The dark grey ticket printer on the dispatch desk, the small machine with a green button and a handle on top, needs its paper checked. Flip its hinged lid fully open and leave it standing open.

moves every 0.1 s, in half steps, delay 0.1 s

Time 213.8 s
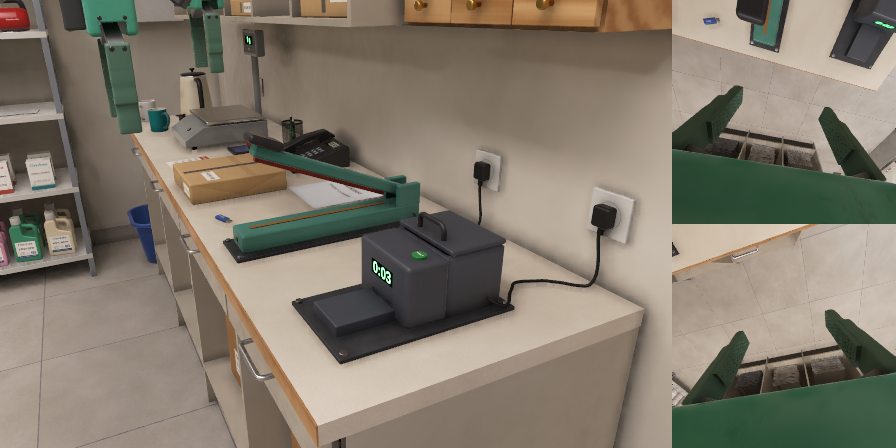C522 R435531410500600500543500409104e348493384 L441525499500600500543500410104e350485493

hold
B502500505
B507500516
B514500532
B521500547
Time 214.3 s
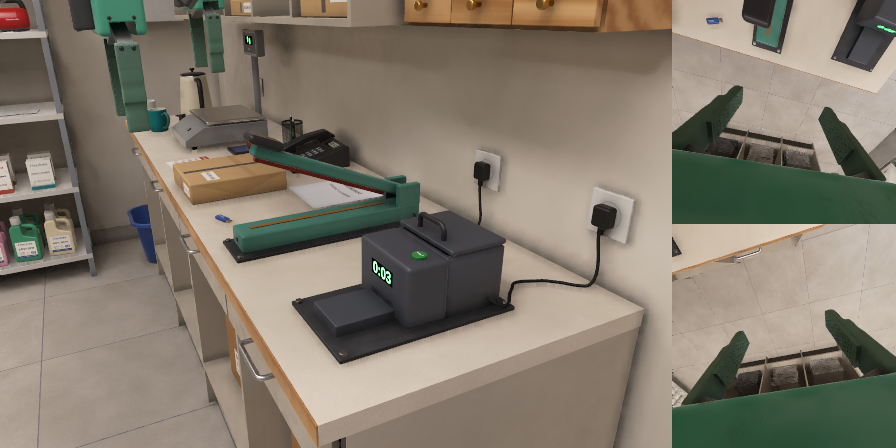C522 R439531416500600500547500412104e352493386 L441525505500600500547500412104e350485496

B526499560
B530497568
B532496572
B531496571
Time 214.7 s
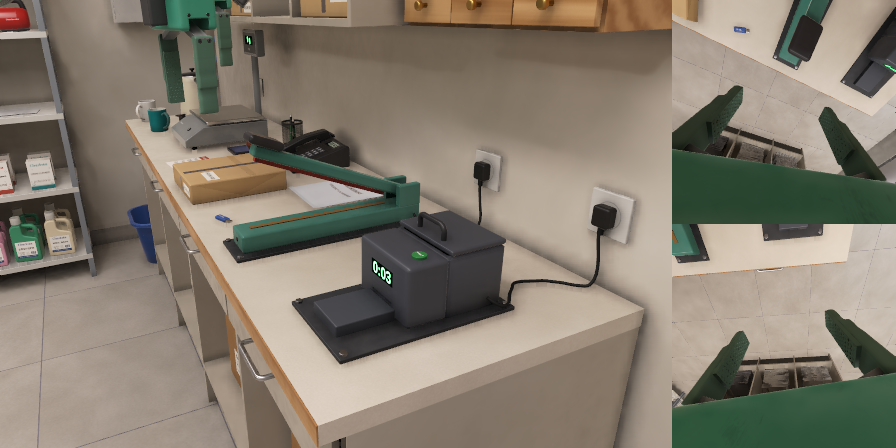C522 R452531444500600500562500422104e372493398 L437525532500600500562500422104e349485505

B529497567
B526497558
B521498547
B514498532
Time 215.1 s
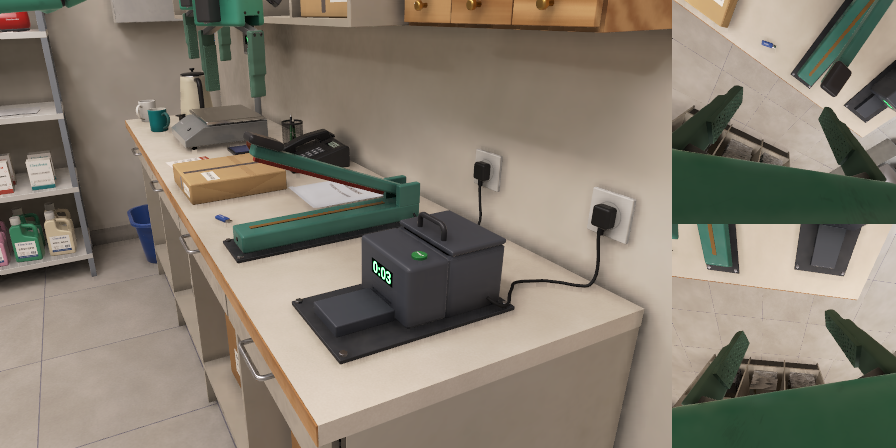C522 R459531471500600500575500434104e389492412 L429525555500600500575500434104e347485513

B506499515
hold
hold
hold
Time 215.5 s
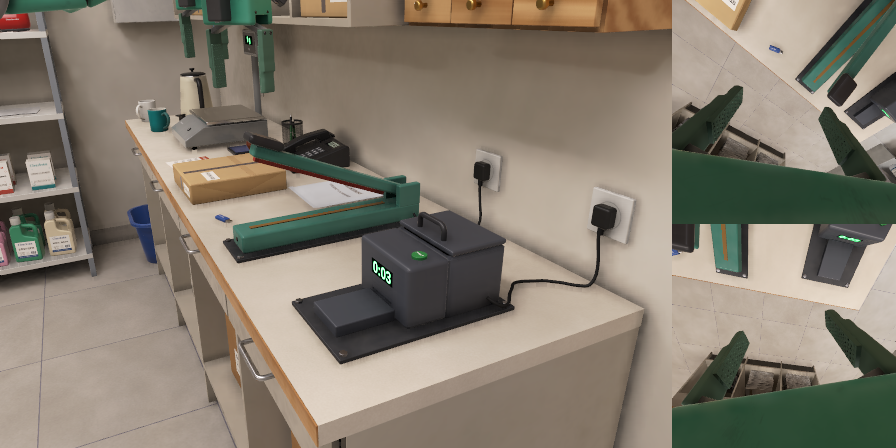C522 R459531475500600500577500436104e391493414 L427525558500600500577500436104e347485514

hold
R527502495498486495460e513506511
R557506492495472492460e525510520 Le500502500
R585516490493466489460
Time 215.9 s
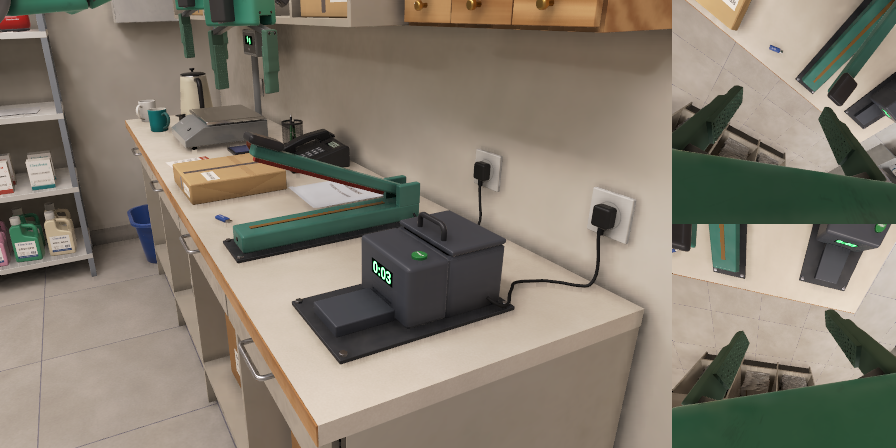C522 R465532474503600498583497444104e393494416 L427525558500600500577500436104e347485514

R599526488492466488500
R604538486492466488460
R606544487493464489460
R601550487494464487460
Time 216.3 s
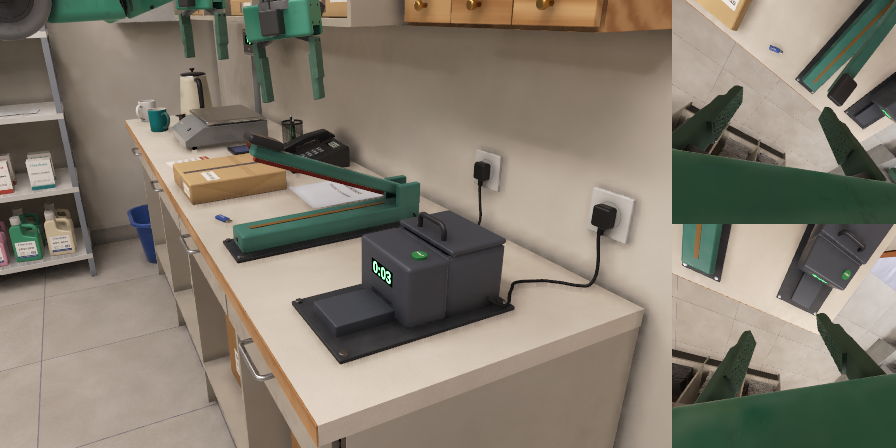C522 R485538471511599495593488466073e403495422 L428525558500600500577500436104e347485514

R599554488494464487460
R594558489492466486468
R594562489492466486500
R591566492494466487500e538502512
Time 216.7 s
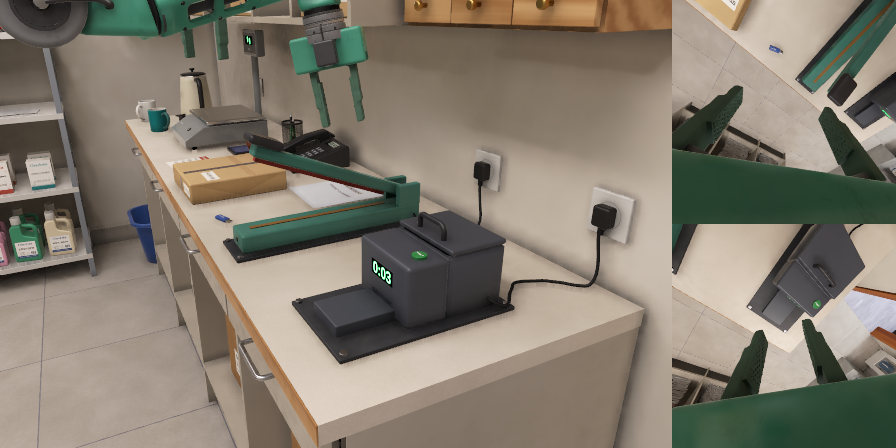C522 R505550469520598493597479491037e411498425 L428525558500600500577500436104e347485514

R589570491494464487500
R586572492494464487500
R582578493494464487500
R579580494494466487500
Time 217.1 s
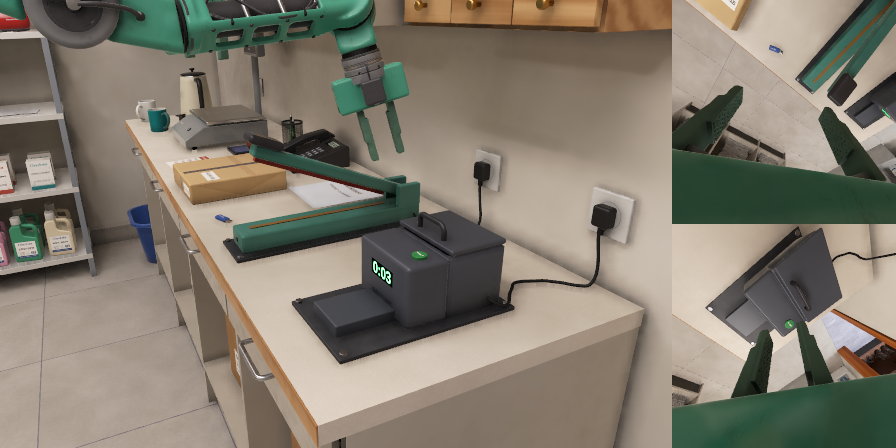C522 R523565467529596495595472517032e420498428 L428525558500600500577500436104e347485514

R572580495494466487500
R555568497493470489500
R535554498495474490500
R516530502498484493500
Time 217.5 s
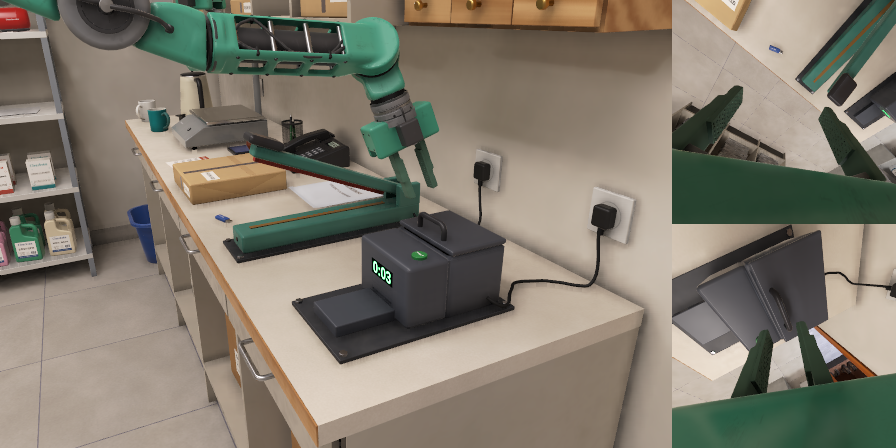C522 R535578466536593498587467538032e428499430 L428525558500600500577500436104e347485514

R504514501
R502500501
hold
hold
hold
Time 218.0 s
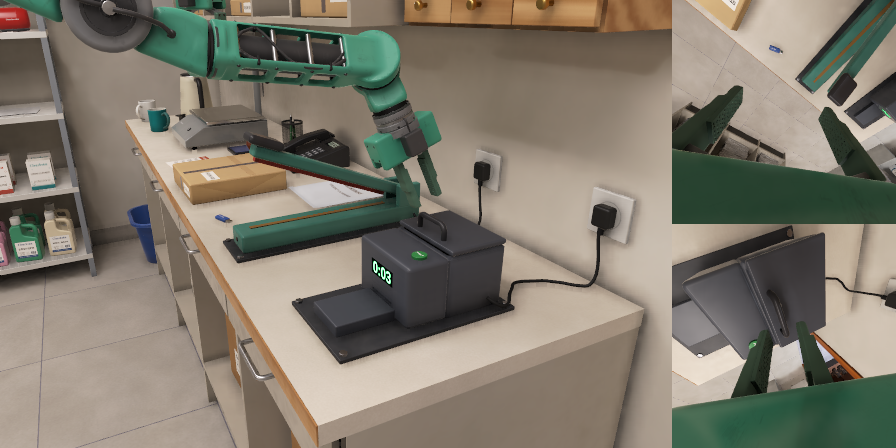C522 R535580466538593499585466540032e427499429 L428525558500600500577500436104e347485514

R504520500
R511538500
R513550499
R517542500
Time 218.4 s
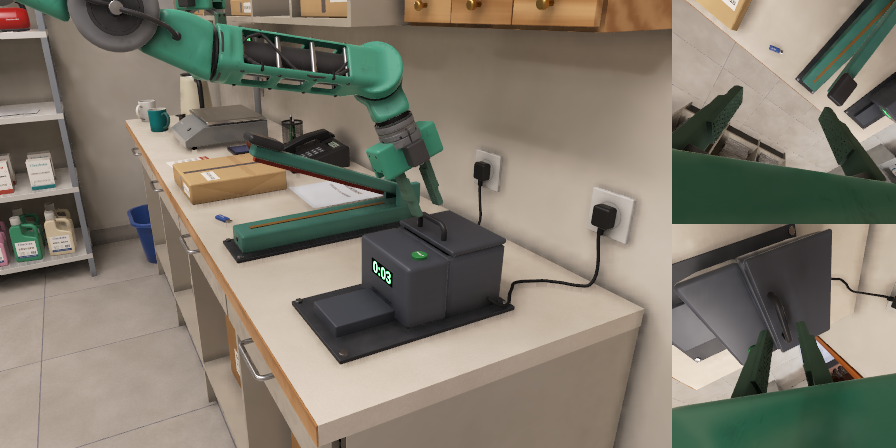C522 R538587466538593499585466540032e431499431 L428525558500600500577500436104e347485514

R513534499
R511524500
hold
R502504501
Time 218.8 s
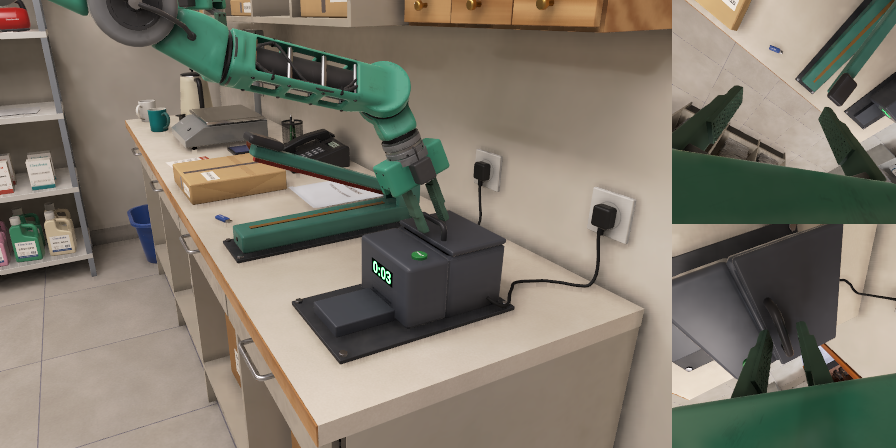C522 R539592466538593499585466540032e435498432 L428525558500600500577500436104e347485514

hold
hold
R500500500500502500468
hold
hold
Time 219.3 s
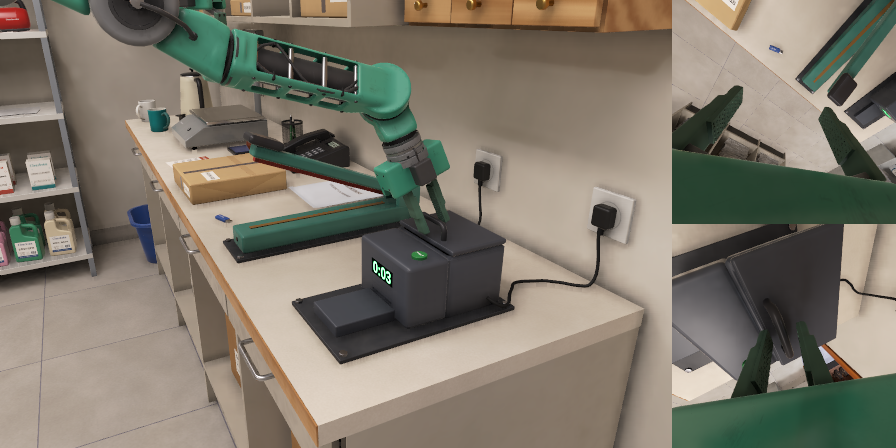C522 R539592466538593499585466539032e435498432 L428525558500600500577500436104e347485514

hold
hold
hold
hold
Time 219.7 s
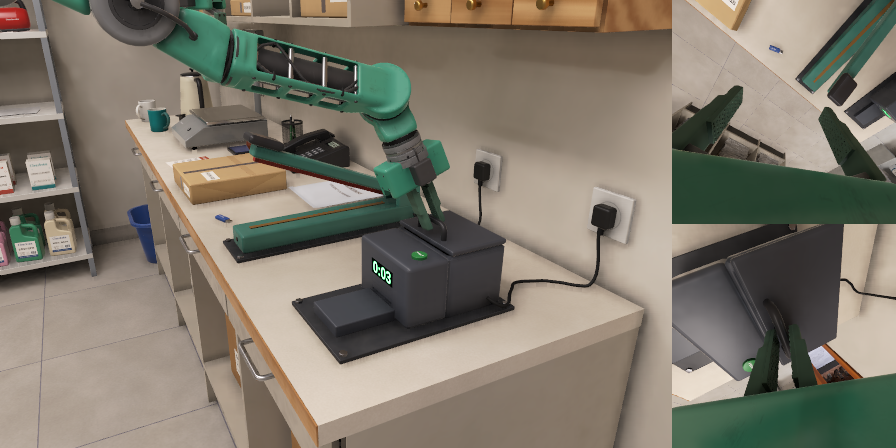C522 R540592466538593499585466539010e435498432 L428525558500600500577500436104e347485514

hold
hold
hold
hold
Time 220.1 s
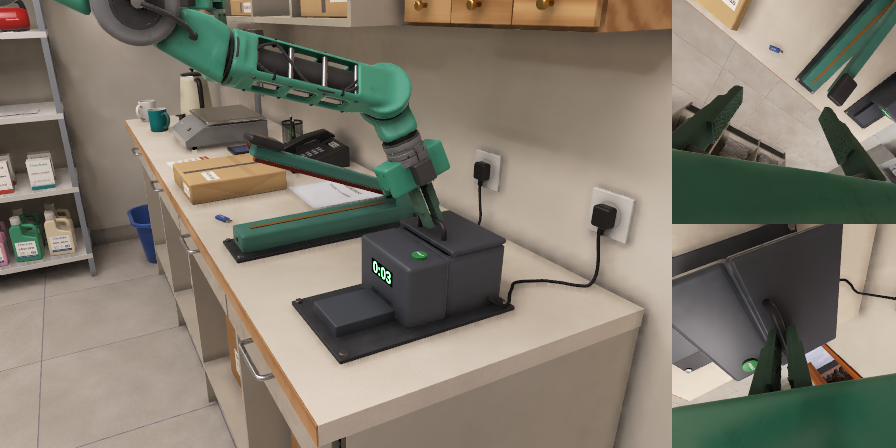C522 R540592466538593499585466539009e435498432 L428525558500600500577500436104e347485514

R501494503501500498500
R505488504500500496500
R511476506503500493500
R518462509505500487500
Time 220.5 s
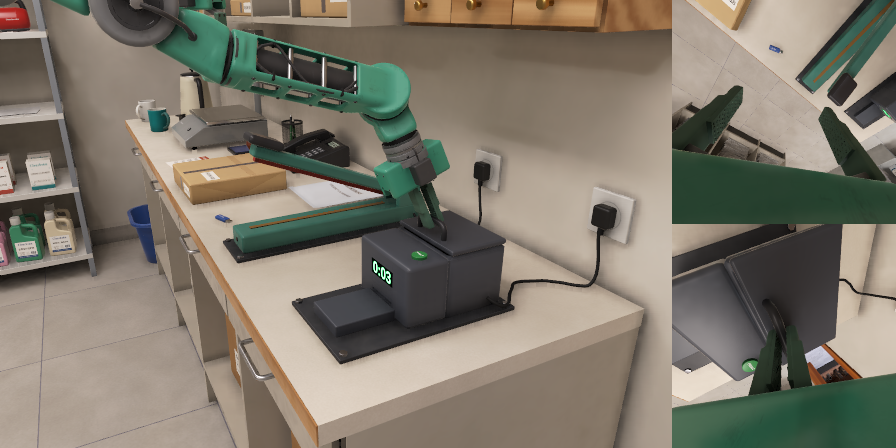C522 R540592466539592499585464539009e434498432 L428525558500600500577500436104e347485514

R527446514506500483500
R534442517507500481500
R536456518507500481500
R542456520509500482500
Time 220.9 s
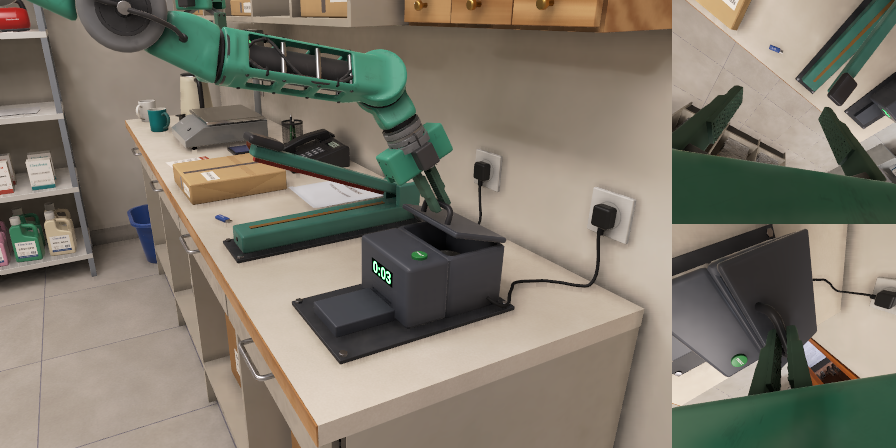C522 R544583468548588502581455537009e431500431 L427525558500600500577500436104e347485514

R549458523509498482500
R547466522509498482500
R540476519506498483500
R530482516506498485500
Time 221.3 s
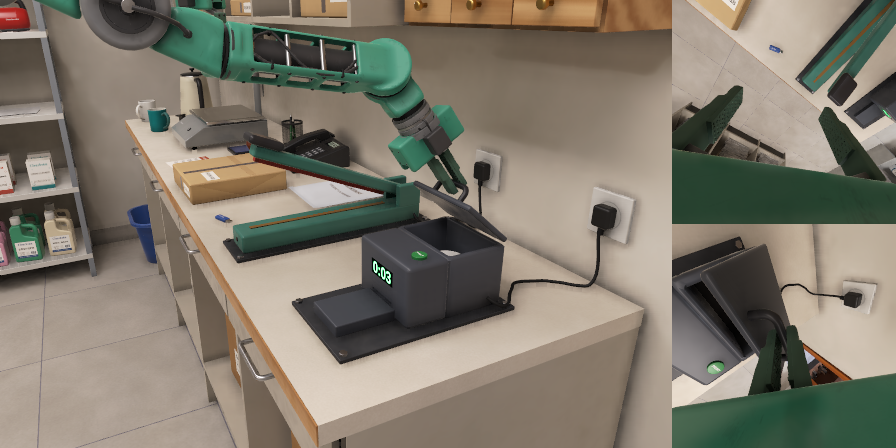C522 R552576472557582506576445534009e433499432 L427525558500600500577500436104e347485514

R522488510
hold
hold
hold
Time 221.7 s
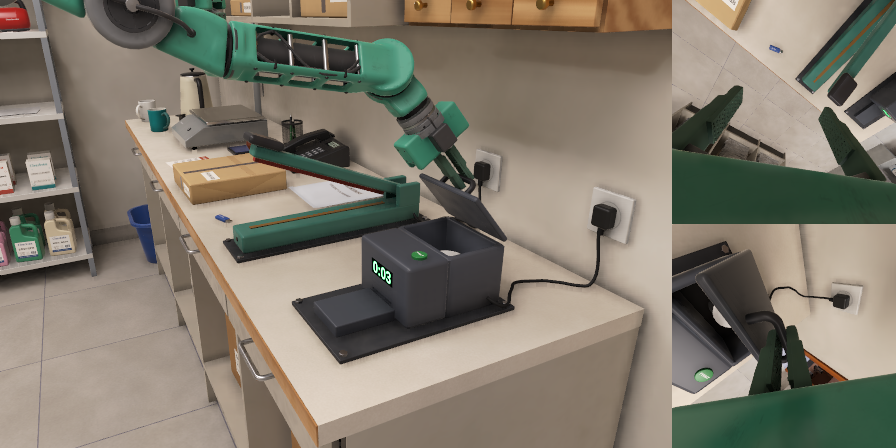C522 R554575473559580507574442533009e434499432 L427525558500600500577500436104e347485514

R505496504501498498510
R505496504501498498509
hold
hold
hold
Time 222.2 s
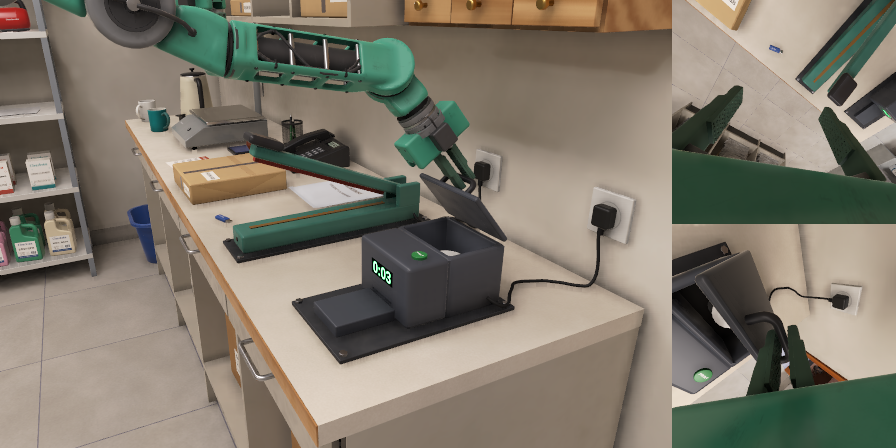C522 R555575474560580508574442534018e434498432 L428525558500600500577500436104e347485514

hold
R497498497
R485478494
R469462491501500498500
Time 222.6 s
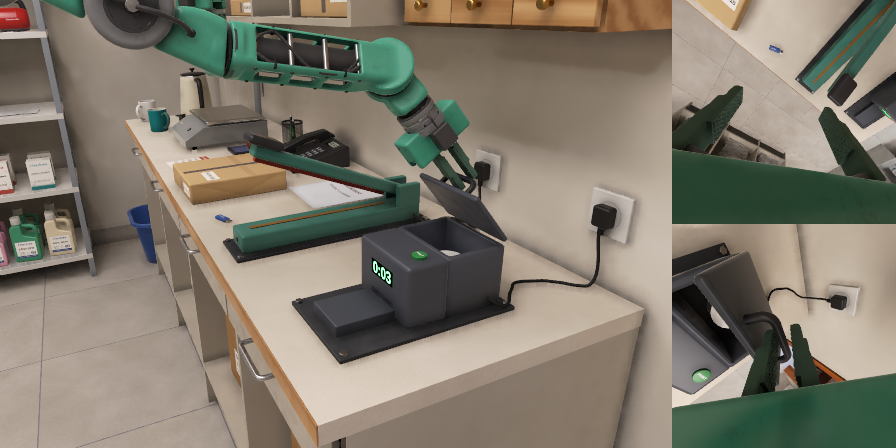C522 R554573473560580508574441534018e432499431 L428525558500600500577500436104e347485514

R456466486502500494500e441522475
R450482479503500493500
R449510476504500489500
R449536476508500486500
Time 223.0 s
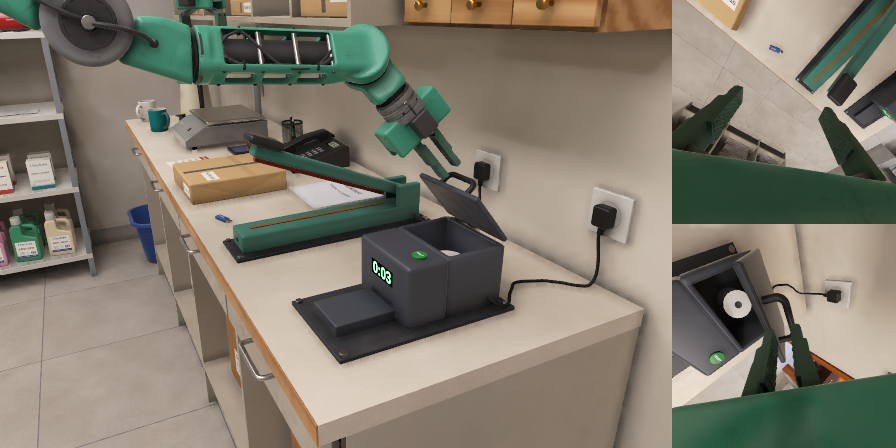C522 R544569469564576509570437532018e419505425 L428525558500600500577500436104e347484514

R460554481508500484500
R480554490506500483500
R511544504506500485500
R534526517507500488500
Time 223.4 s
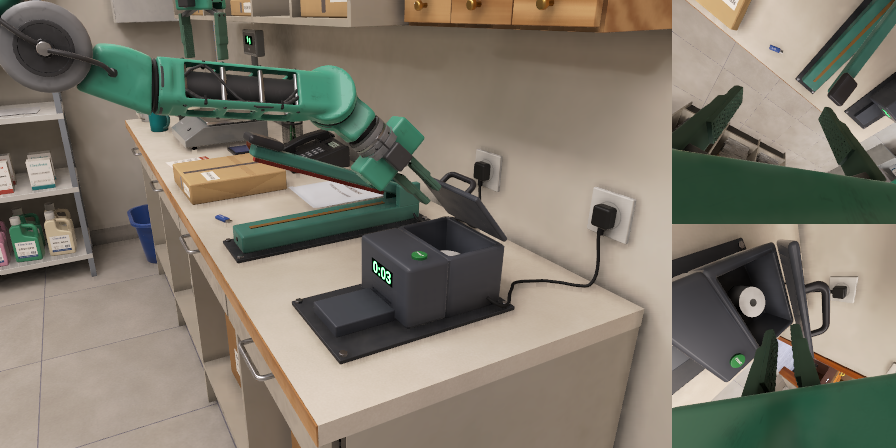C522 R540580467572568513563428529018e411510422 L427525558500600500577500436104e347484514

R560500527
R570484531
R575476533
R566482529
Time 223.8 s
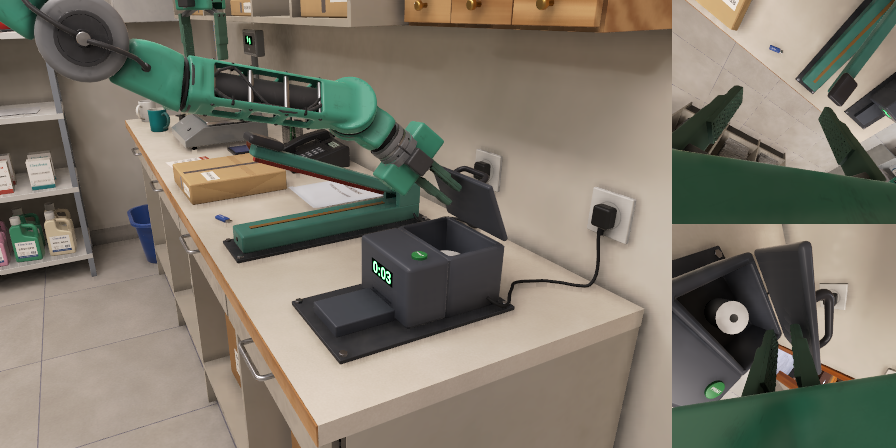C522 R553578473574566514561425528018e424505428 L428525558500600500577500436104e347484514

R547492522
R531496514
R520500510
R514502508
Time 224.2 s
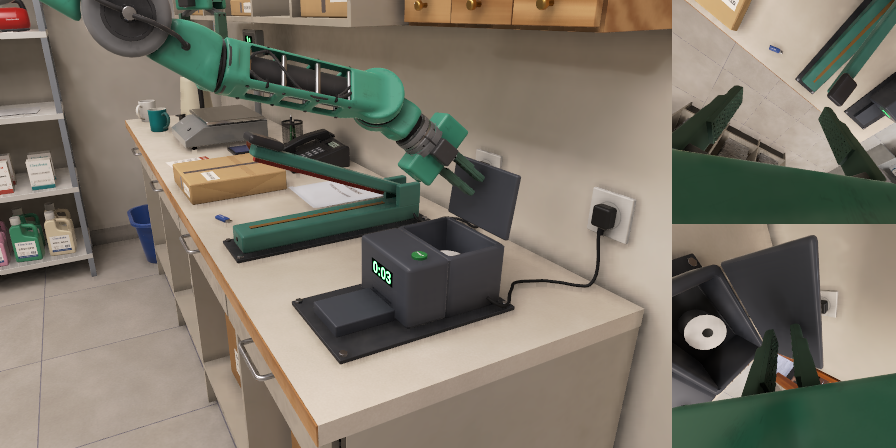C522 R561577477574566514561426528018e434500432 L428525558500600500577500436104e347484514

hold
hold
hold
R476492489498500499540
R449480476497500501540
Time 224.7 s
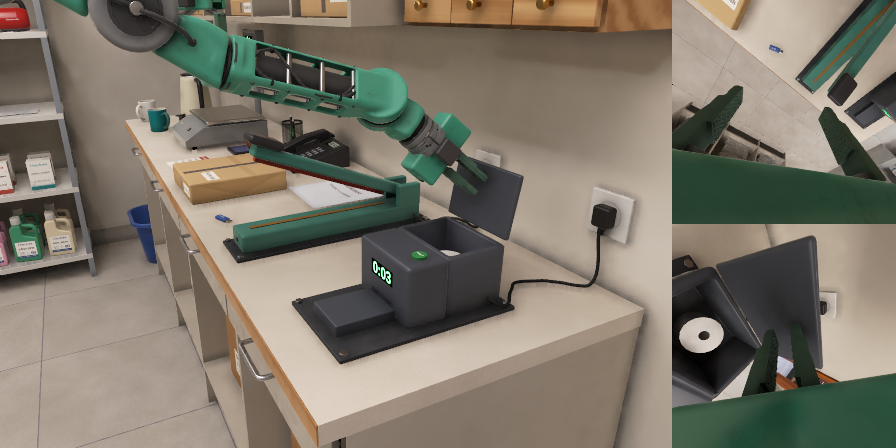C522 R561577477574566514561426528018e432501431 L428525558500600500577500436104e347484514

R424470465498500506540
R416460462496500509540
R416452462495500513540
R421452466494500515540
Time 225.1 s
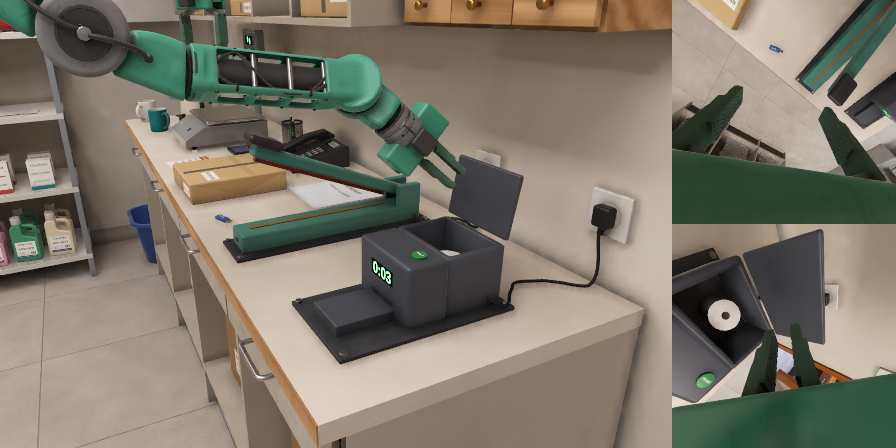C522 R546570470571569513564429529023e414507423 L428525558500600500577500436104e347484514

R434456471495500513540
R449464476495500509540
R471480487496500505540
R489492496499500504540
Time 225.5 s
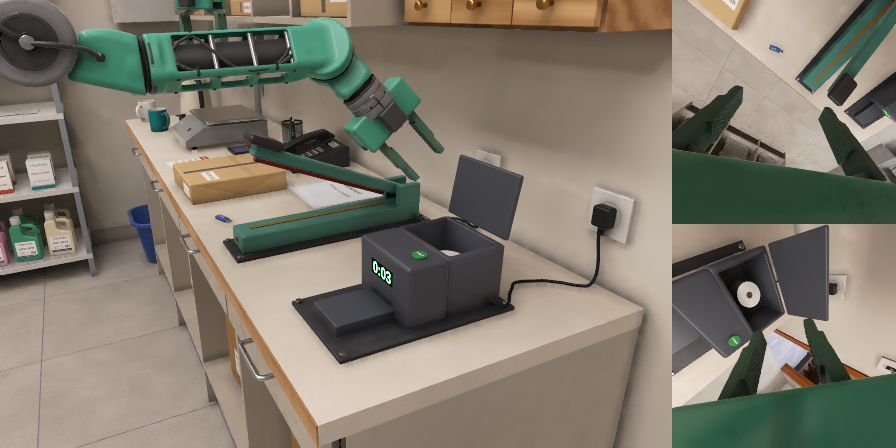C522 R534561464566575510569435532058e405508420 L428525558500600500577500436104e347484514

R498498499499500502540
R500500500500500500532
hold
R500500500
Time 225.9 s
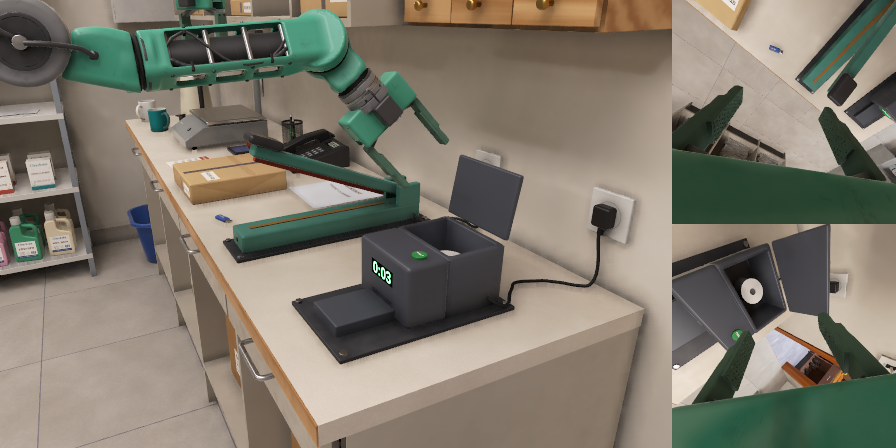C522 R533561464565575510570436532094e405508420 L428525558500600500577500436104e347484514

hold
hold
hold
hold
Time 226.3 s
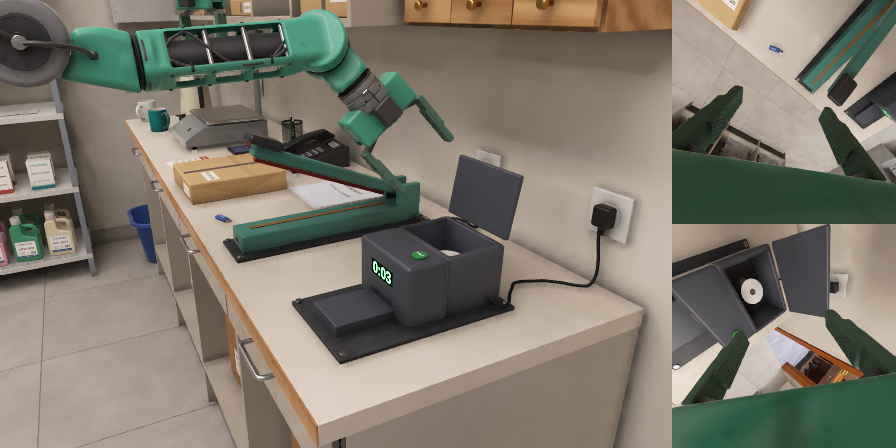C522 R533561464565575510570436532104e405508420 L428525558500600500577500436104e347484514

hold
hold
hold
hold
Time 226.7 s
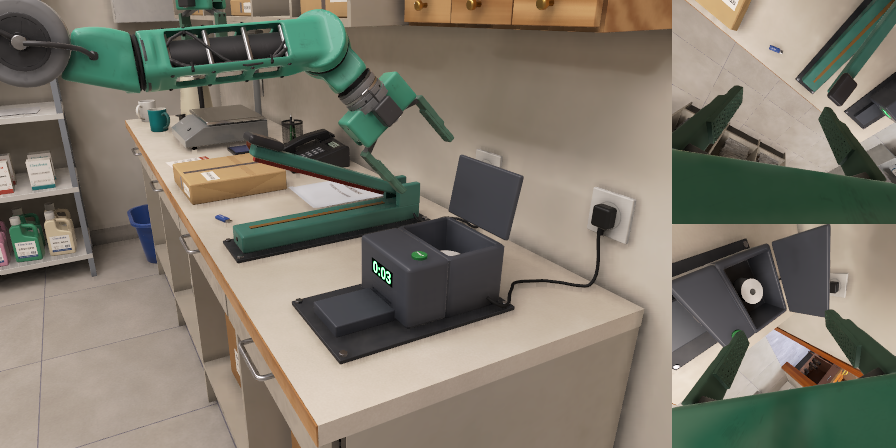C522 R533561464565575510570436532104e405508420 L428525558500600500577500436104e347484514

hold
hold
hold
hold
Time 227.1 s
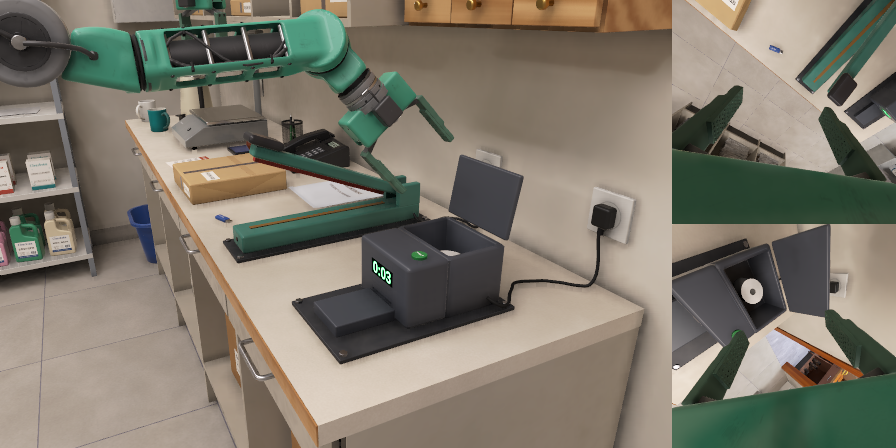C522 R533561464565575510570436532104e405508420 L428525558500600500577500436104e347484514

done
